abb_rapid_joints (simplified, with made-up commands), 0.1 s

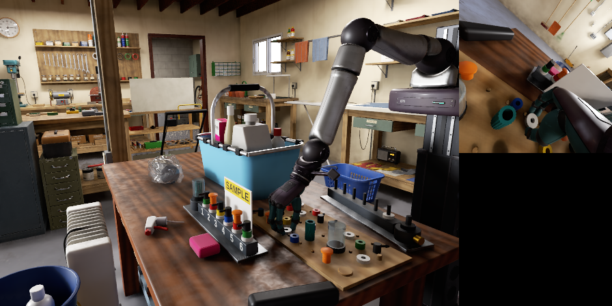R joints 2 82 0 74 -2 -13 0, 665 -2 24, 1 0 -100, 100 -1 1, 27, tips 15 21 125, 24 63 126, 7 64 125, -10 40 66, -21 39 59. Torso joints 845. Base. Camera 1166 652 435, -44 -87 -22, -89 45 -3
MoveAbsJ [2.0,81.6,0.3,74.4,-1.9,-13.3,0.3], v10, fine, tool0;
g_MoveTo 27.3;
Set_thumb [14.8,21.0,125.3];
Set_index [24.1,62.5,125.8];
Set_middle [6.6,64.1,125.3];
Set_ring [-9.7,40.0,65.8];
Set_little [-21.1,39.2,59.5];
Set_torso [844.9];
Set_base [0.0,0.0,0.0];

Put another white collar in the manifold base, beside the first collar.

MoveAbsJ [2.1,81.4,0.3,74.5,-1.9,-13.5,0.3], v10, fine, tool0;
g_MoveTo 9.0;
Set_thumb [14.8,30.5,124.3];
Set_index [24.1,56.1,125.8];
Set_middle [6.6,59.2,125.3];
Set_ring [-9.9,40.1,65.0];
Set_little [-21.7,39.2,59.5];
